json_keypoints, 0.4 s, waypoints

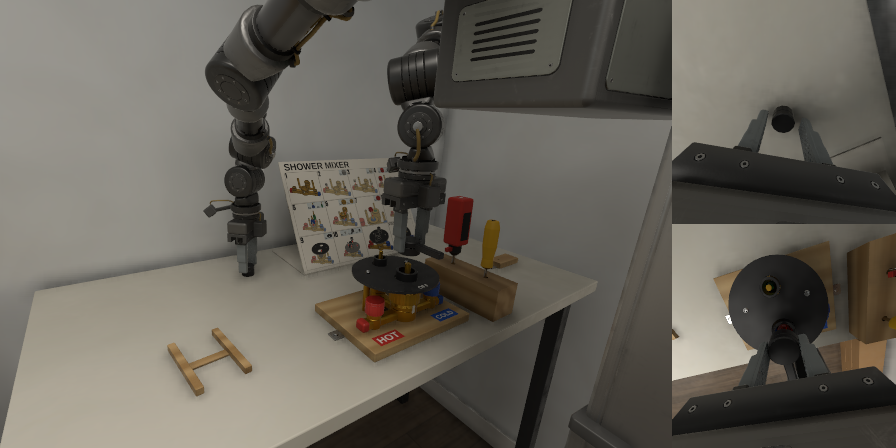R 272 60 168, 0 0 -100, 5 -100 0, 40. L 613 267 29, 0 0 -100, 77 -64 0, 44. Base. Camera -203 495 386, 83 -48 -29, -49 -87 4
{"right": {"points": [272.0, 60.1, 288.2, 270.4, 89.7, 168.1, 273.5, 29.8, 168.3]}, "left": {"points": [613.6, 266.8, 148.8, 638.0, 246.1, 28.8, 588.7, 287.0, 28.8]}, "base": [0.0, 0.0, 0.000]}

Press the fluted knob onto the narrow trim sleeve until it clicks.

{"right": {"points": [271.3, 59.8, 266.4, 270.3, 84.9, 146.3, 272.4, 34.2, 146.4]}, "left": {"points": [612.7, 267.3, 139.5, 628.2, 254.1, 19.5, 597.4, 279.7, 19.4]}, "base": [0.2, 0.0, 0.000]}
